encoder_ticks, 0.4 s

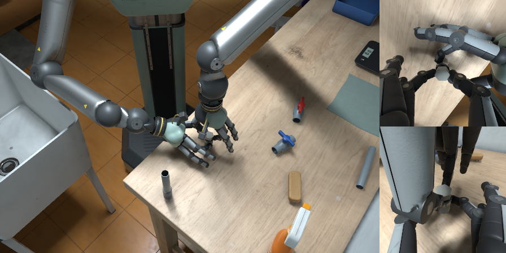R joints 37 25 -56 95 -42 -2 127, 508 139 52, 11 91 -39, 99 -11 4, 21, tips 0 -19 144, 23 78 145, 0 20 146, -23 78 145. L joints 114 25 -127 107 -59 13 -129, 508 143 79, 0 1 -100, -46 -89 -1, 19, tips 0 19 144, 23 -79 145, 0 -18 146, -23 -79 145. Torso joints 777. Camera 1068 32 940, -57 5 -82, 9 100 0
2469,2327,1413,3127,1566,2028,3494,21,0,-19,144,23,78,145,0,20,146,-23,78,145,3342,2328,598,3261,1378,2198,578,19,0,19,144,23,-79,145,0,-18,146,-23,-79,145,777

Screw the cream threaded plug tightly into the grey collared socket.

2469,2326,1412,3127,1566,2028,3493,6,0,7,131,23,78,145,0,-21,122,-23,78,145,3339,2331,602,3258,1378,2200,590,21,0,20,144,23,-80,145,0,-19,146,-23,-79,145,777
